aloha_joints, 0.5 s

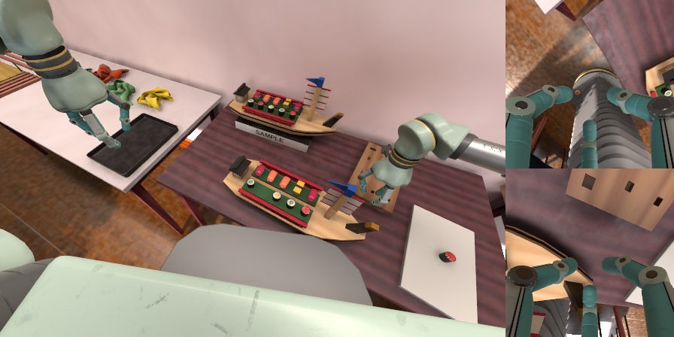R joints 82 59 -95 107 -125 102 -37, 428 -333 138, -11 -1 -99, -59 -80 8, 34, tips 0 -25 146, 22 12 147, -21 12 147. L joints 116 73 -95 118 -121 131 -25, 372 384 358, 0 -1 -100, 92 -40 0, 46, tips 0 31 146, 27 -16 147, -27 -16 147. Torso joints 438. Base. Camera 98 10 664, 58 8 -81, 14 -99 0
[2.027, 1.282, -1.651, 2.057, -2.117, 2.287, -0.433, 0.32, 0.000, 0.031, 0.146, 0.027, -0.016, 0.147, -0.027, -0.016, 0.147, 1.429, 1.035, -1.666, 1.874, -2.181, 1.772, -0.641, 0.24, 0.000, -0.025, 0.146, 0.022, 0.012, 0.147, -0.021, 0.012, 0.147, 0.438, 0.000, 0.000, 0.000]

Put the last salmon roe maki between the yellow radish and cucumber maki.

[2.026, 1.280, -1.652, 2.055, -2.118, 2.287, -0.433, 0.32, 0.000, 0.031, 0.147, 0.027, -0.016, 0.147, -0.027, -0.016, 0.147, 1.228, 1.437, -1.547, 1.745, -1.981, 1.566, -0.185, 0.24, 0.000, -0.025, 0.147, 0.022, 0.012, 0.147, -0.021, 0.012, 0.147, 0.438, 0.000, 0.000, 0.000]
